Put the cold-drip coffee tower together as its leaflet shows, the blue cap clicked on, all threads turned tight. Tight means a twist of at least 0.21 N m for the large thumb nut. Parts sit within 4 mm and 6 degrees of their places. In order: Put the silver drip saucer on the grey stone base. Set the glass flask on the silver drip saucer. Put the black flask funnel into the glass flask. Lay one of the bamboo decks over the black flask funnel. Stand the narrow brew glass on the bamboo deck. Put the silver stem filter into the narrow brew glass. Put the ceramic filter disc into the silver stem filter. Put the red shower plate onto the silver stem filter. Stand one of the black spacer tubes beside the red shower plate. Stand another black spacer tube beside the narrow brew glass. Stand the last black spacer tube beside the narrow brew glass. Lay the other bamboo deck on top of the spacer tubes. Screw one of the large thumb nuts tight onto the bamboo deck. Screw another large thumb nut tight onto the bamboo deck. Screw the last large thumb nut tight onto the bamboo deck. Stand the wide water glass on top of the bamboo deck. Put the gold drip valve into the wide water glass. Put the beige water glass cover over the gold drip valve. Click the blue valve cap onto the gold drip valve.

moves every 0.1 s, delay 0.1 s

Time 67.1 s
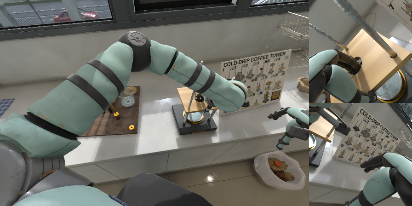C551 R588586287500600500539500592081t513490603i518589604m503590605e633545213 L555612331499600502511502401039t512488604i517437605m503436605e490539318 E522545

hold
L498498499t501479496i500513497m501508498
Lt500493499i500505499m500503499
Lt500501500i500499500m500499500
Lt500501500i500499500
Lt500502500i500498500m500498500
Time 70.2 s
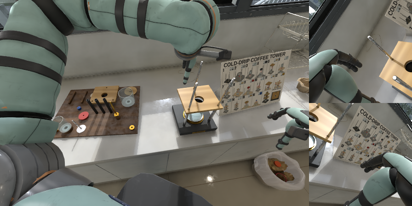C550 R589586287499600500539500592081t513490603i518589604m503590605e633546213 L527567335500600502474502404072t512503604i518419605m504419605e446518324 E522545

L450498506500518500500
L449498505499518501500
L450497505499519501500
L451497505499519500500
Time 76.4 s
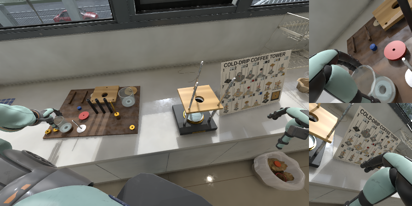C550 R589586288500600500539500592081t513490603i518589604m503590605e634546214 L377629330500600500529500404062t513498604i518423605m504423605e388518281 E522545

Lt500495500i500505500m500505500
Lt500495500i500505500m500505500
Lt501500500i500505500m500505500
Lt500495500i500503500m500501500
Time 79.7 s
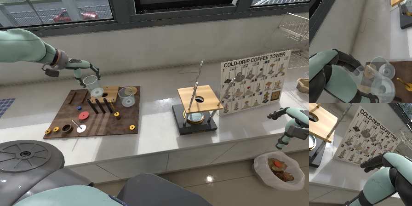C550 R589586288500600500539500592081t513490603i518589604m503590605e634546214 L437581348500600499432499427051t512493605i518429605m504429605e386515272 E522545

L553495502501512500500
L553497499500510499500
L553499497500508499500
L553500497501507499500
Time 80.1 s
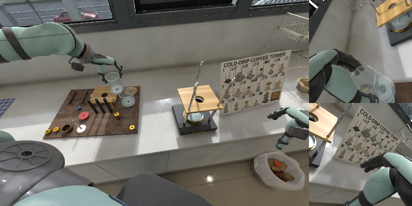C550 R589586288500600500539500592081t513490603i518589604m503590605e634546213 L461580349499600499419499441051t512493605i518429605m504429605e386529289 E522545

L553501496501506499500
L553502495501505499500
L553502494501505500500
L553502494500506500500
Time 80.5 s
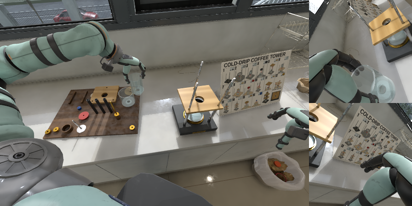C550 R589586287500600500539500592081t513490603i518589604m503590605e634546213 L484581348500600500414500449051t512493605i518429605m504429605e397546309 E522545

L553501495500506499500
L552502495500505499500
L552502495501505499500
L552502495501506499500
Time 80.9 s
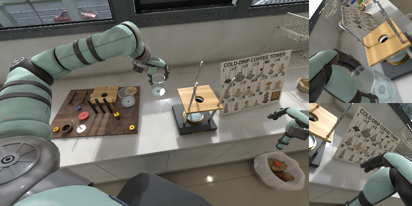C550 R589586287500600500539500592081t513490603i518589604m503590605e633546213 L508583345499600499410499456051t512492605i518429605m504429605e416553323 E522545

L551502495501506499500
L551502496500505499500
L551502496500505499500
L549502496501505499500
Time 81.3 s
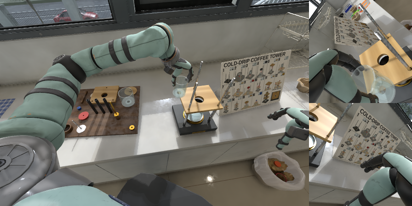C550 R589586287500600500539500592081t513490603i518589604m503590605e633546213 L532584343500600499407499464051t512492605i518429605m504429605e438556330 E522545

L544502497501504499500
L533501497501503499500
L520500498501502499500
L508499500
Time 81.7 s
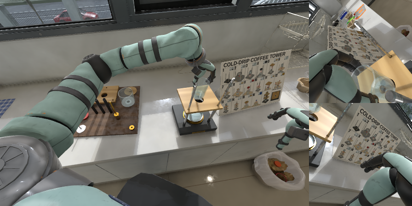C550 R589586287500600500539500592081t513490603i518589604m503590605e633546213 L551586341499600500405499470051t512493605i518429605m504429605e457557330 E522545

L500499500500501499500
hold
hold
hold
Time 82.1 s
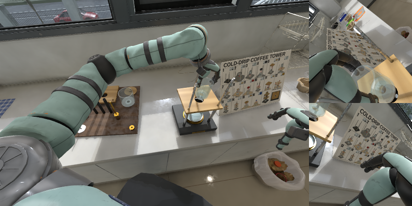C550 R589586287500600500539500592081t513490603i518589604m503590605e633546213 L554586341500600500404500472051t512493605i518429605m504429605e459558330 E522545

hold
L498498500
L497498500
hold
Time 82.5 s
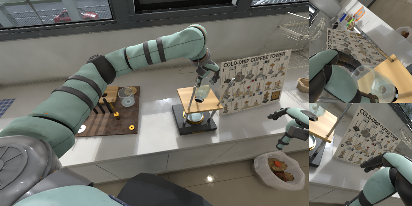C550 R589586287500600500539500592081t513490603i518589604m503590605e633546213 L553586342500600500404500472051t512493605i518429605m504429605e459558330 E522545

hold
hold
L499502499
L499506499499500500500
L499506499
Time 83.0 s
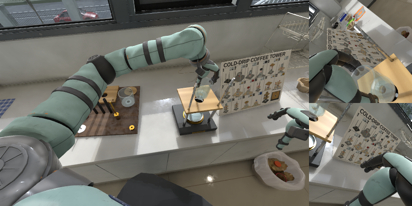C550 R589586287500600500539500592081t513490603i518589604m503590605e633546213 L553587342500600500404500472051t512493605i518429605m504429605e459558330 E522545

L499505499
L498504499
L498504499
L499505499
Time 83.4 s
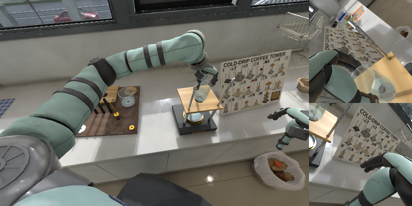C550 R589586287500600500539500592081t513490603i518589604m503590605e633546213 L553590342500600499404500472051t512493605i518429605m504429605e459560330 E522545

L499506499
L499506500
L499505500t503473495i499518498
hold
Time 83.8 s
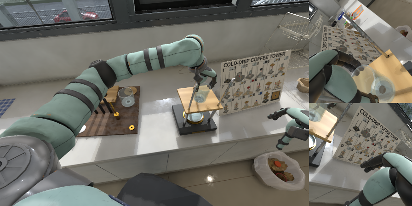C550 R589586287500600500539500592081t513490603i518589604m503590605e633546213 L553593342500600499404500472051t512493605i518429605m504429605e458562329 E522545

hold
hold
L499499499t501486499i499509500m500505500
Lt499500500i500501500m500501500
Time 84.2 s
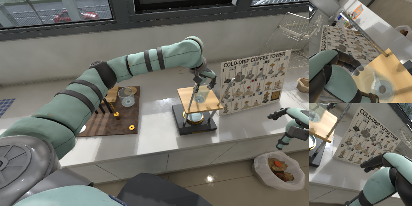C550 R589586287500600500539500592081t513490603i518589604m503590605e633546213 L553594342500600499404500472053t513494605i517428606m503429605e458562329 E522545

Lt500501500i500499500m500499500
Lt500501500i500499500m500498500
Lt500501500i500498500m500498500
Lt500502500i500497500m500497500
Lt500508500i500492500m500493500
Lt500507500i500494500
Lt500504500
hold
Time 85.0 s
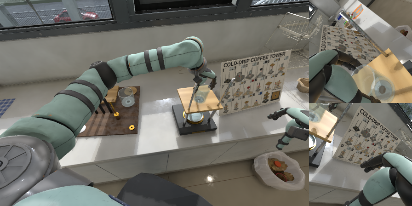C550 R589586287500600500539500592081t513490603i518589604m503590605e633546213 L553594342500600499404500472067t513501605i518421606m503422605e458563329 E522545

Lt500499500
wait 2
L499494499
L499489499
L498489499
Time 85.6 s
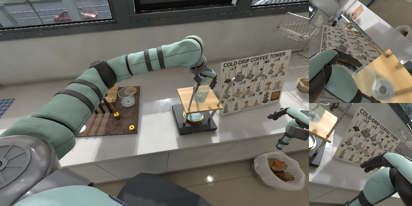C550 R589586287500600500539500592081t513490603i518589604m503590605e633546213 L553593342500600499404500472068t513501605i518420606m503420605e459562329 E522545

L498491499
hold
L499497500
hold
